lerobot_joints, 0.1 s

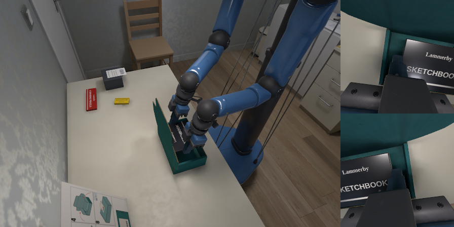R joints -46 25 67 -11 -80 43, 494 149 110, 27 2 -96, 7 -100 0, 0. L joints 15 0 101 2 -85 -11, 482 314 111, 27 3 -96, 8 -100 -1, 0. Torso joints 801. Base. Camera 673 741 825, -18 -66 -73, -97 25 1
{"right_j1.pos": -45.7, "right_j2.pos": 25.0, "right_j3.pos": 66.7, "right_j4.pos": -10.8, "right_j5.pos": -80.0, "right_j6.pos": 42.6, "right_grip.pos": 0, "left_j1.pos": 15.1, "left_j2.pos": -0.4, "left_j3.pos": 101.2, "left_j4.pos": 2.3, "left_j5.pos": -85.1, "left_j6.pos": -10.7, "left_grip.pos": 0, "t1.pos": 801.3, "forward.pos": 0.0, "left.pos": 0.0, "turn_left.pos": 0.0}

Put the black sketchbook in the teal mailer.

{"right_j1.pos": -45.8, "right_j2.pos": 26.0, "right_j3.pos": 58.5, "right_j4.pos": -10.8, "right_j5.pos": -72.5, "right_j6.pos": 44.1, "right_grip.pos": 0, "left_j1.pos": 14.9, "left_j2.pos": -0.9, "left_j3.pos": 95.0, "left_j4.pos": 2.8, "left_j5.pos": -78.5, "left_j6.pos": -11.0, "left_grip.pos": 0, "t1.pos": 801.3, "forward.pos": 0.1, "left.pos": 0.0, "turn_left.pos": 0.0}
